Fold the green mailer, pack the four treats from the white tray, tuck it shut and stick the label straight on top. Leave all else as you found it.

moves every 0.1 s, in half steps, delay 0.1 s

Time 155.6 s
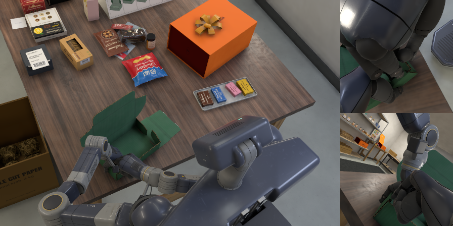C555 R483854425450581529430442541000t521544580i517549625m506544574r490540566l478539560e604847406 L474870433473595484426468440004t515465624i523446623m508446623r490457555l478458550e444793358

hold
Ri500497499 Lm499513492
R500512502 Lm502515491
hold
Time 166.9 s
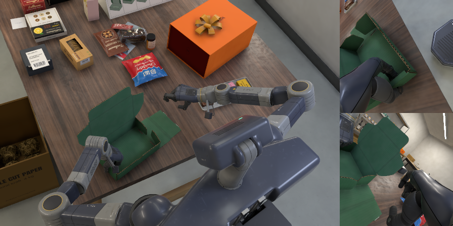C555 R536839498456588519413453515030t516516607i516578608m507544574r490540566l479539560e648774462 L474870433473595484426469441005t515465624i520446623m507445622r490457556l478458551e444794357

R509486530519520509500
R518488529517522507500
R524490528516524502500e520558465
R529494525514522498500e514562462
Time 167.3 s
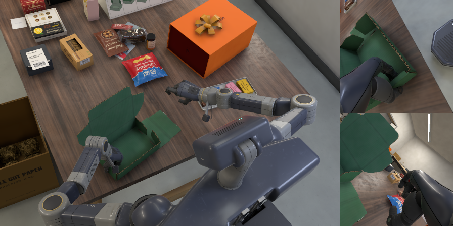C555 R539836506455581537419446521030t516516607i516578608m507544574r490540566l479539560e653787455 L474870433473595484426469441005t515465624i520446623m507445622r490457556l478458551e444793357

R531500519511520494500e513566457 Lt503463481
R530506513507516491500e507570457
R523512506502512490500e496574459
R511518496498508488500e486576463
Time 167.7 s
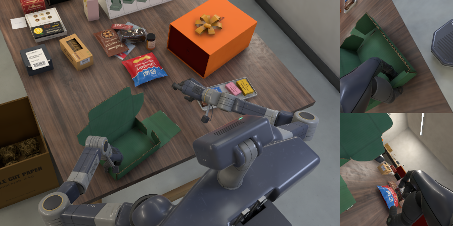C555 R546836510465581548420448529030t516516607i516578608m507544574r490540566l479539560e655802445 L474870433473595484426469441005t515465624i520446623m507445622r490457556l478458551e444793357

R502522486494502487500e475574468
R497522477492496489500e473568467
R492520470491490491500e470562469
R491516466493486493500e470554471
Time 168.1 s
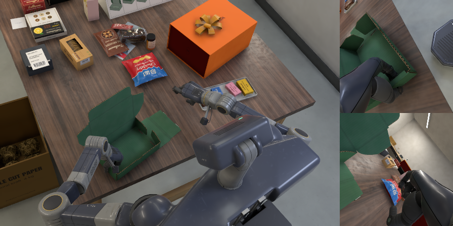C555 R546841508472585544417455532030t516516607i516578608m507544574r490540566l479539560e651813440 L474870433473595484426469441005t515465624i520446623m507445622r490457556l478458551e444793357

R489510466492484497500e472546473
R489506468494484499500e473538478
R490502472496484499500e478530482
R492500476498488500500e482522487
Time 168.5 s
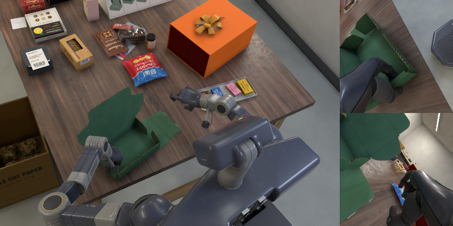C555 R544844500469588536412460524030t516516607i516578608m507544574r490540566l479539560e644825432 L474870433473595484426469441005t515465624i520446623m507446622r490457556l478458551e444793357

R493500483500492502500e487514490
R498498490500494502500e493508495
Re498502502
R500500498
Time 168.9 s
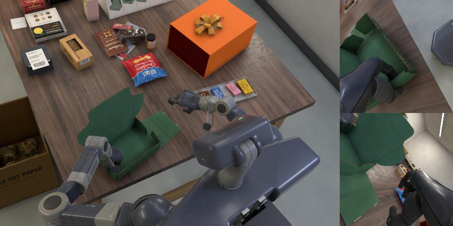C555 R542844497466588533411459519030t516516607i516578608m507544574r490540566l479539560e642828431 L474870433473595484426469441005t515465624i520446622m507446622r490457556l478458551e444793357

Lt502463481
hold
R500504500498496498500
R496518501493474495500
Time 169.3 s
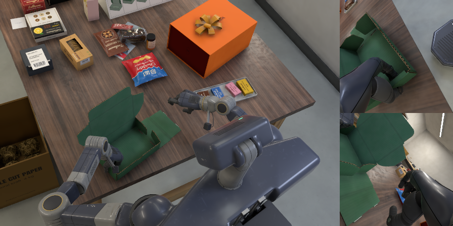C555 R542844497467588533410460518030t516516607i516578608m507544574r490540566l479539560e642827431 L474870433473595484426469441005t515465624i520446623m507445622r490457556l478458551e444793357

R491530505489452494500
R489532508486442496500 L501506496500500498500
R485532506486440496500 L499504494505500495500
R483532503486442496500 L499504494505502493500
